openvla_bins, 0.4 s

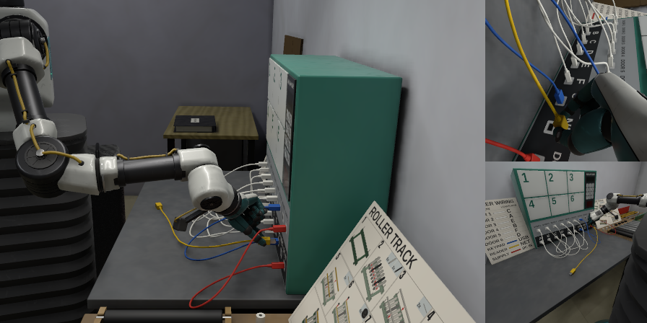R 41 176 1098, 64 73 24, -3 -29 96, 4, tips 15 33 124, 15 59 126, 6 45 62, -10 43 56, -22 42 51. Base. Camera 1386, 2 -96 -28

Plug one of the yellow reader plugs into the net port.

131 150 140 129 126 127 0 128 126 128 128 129 128 128 128 128 128 128 128 128 128 128 128 128 128
